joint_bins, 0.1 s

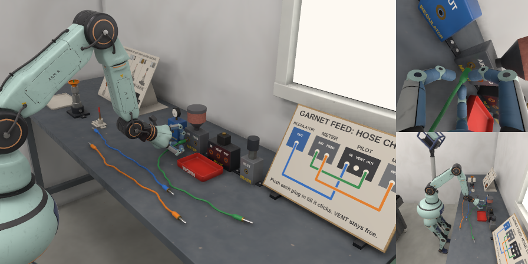R joints -9 42 121 6 -49 58, 589 82 886, 85 7 -53, 33 -84 42, 26, tips 0 -21 132, 18 11 132, -18 10 132. Torso joints 291. Base. Camera -89 -1036 1533, 51 75 -42, 83 -56 0

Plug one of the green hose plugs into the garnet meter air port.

128 128 128 128 128 128 30 128 128 128 128 128 128 128 128 128 128 128 128 128
